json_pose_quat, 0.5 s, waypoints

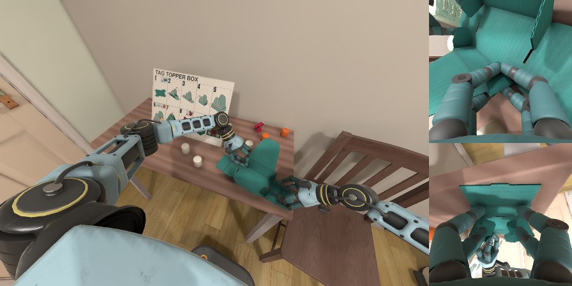R 446 -85 28, 9 66 -74, -99 14 0, 44, tips 18 -30 131, 19 30 131, -19 31 131, -19 -30 131. L 515 85 28, -14 -69 -71, -33 71 -63, 0, tips 19 7 130, 19 -6 130, -19 -9 130, -19 4 130. Base. Head 27 48. Camera 121 37 568, 59 31 -74, 46 -89 0
{"right": {"position": [0.446, -0.085, 0.028], "rotation": [0.270, -0.613, 0.703, 0.237], "gripper": 0.044, "thumb": [0.018, -0.030, 0.131], "index": [0.019, 0.030, 0.131], "middle": [-0.019, 0.031, 0.131], "ring": [-0.019, -0.030, 0.131]}, "left": {"position": [0.515, 0.085, 0.028], "rotation": [0.128, 0.127, -0.915, 0.360], "gripper": 0.000, "thumb": [0.019, 0.007, 0.130], "index": [0.019, -0.006, 0.130], "middle": [-0.019, -0.009, 0.130], "ring": [-0.019, 0.004, 0.130]}, "base": [0.000, 0.000, 0.000], "head": [0.480, 0.838]}

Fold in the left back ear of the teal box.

{"right": {"position": [0.446, -0.084, 0.023], "rotation": [0.269, -0.614, 0.703, 0.238], "gripper": 0.043, "thumb": [0.019, -0.031, 0.131], "index": [0.019, 0.028, 0.132]}, "left": {"position": [0.519, 0.127, 0.035], "rotation": [0.115, 0.061, -0.929, 0.346], "thumb": [0.019, 0.006, 0.129], "index": [0.019, -0.003, 0.129], "middle": [-0.019, -0.006, 0.129], "ring": [-0.019, 0.001, 0.129]}}
